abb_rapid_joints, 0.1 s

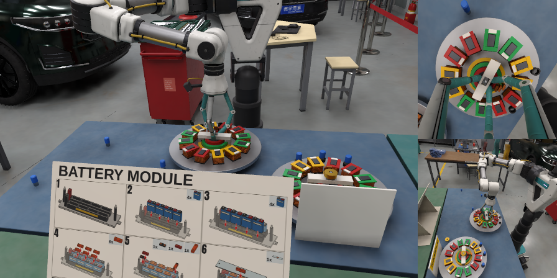R joints 93 49 -108 127 -102 77 96, 348 -135 67, 4 -1 -100, -96 28 -4, 21, tips 0 -22 199, 11 10 197, -10 11 197. Torso joints 383. Base. Camera 1269 -119 573, -87 -4 -49, -2 100 -4
MoveAbsJ [93.0,49.0,-107.6,127.1,-101.7,76.7,95.9], vmax, fine, tool0;
g_MoveTo 21.4;
Set_thumb [0.0,-21.8,199.0];
Set_index [11.4,9.6,197.4];
Set_middle [-9.8,10.8,197.4];
Set_torso [383.2];
Set_base [0.0,0.0,0.0];

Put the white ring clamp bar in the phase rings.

MoveAbsJ [92.7,49.0,-107.4,127.0,-101.8,76.9,98.5], vmax, fine, tool0;
g_MoveTo 7.3;
Set_thumb [0.0,-20.8,198.5];
Set_index [10.4,9.2,196.9];
Set_middle [-9.8,9.9,196.9];
Set_base [0.0,-0.1,0.0];
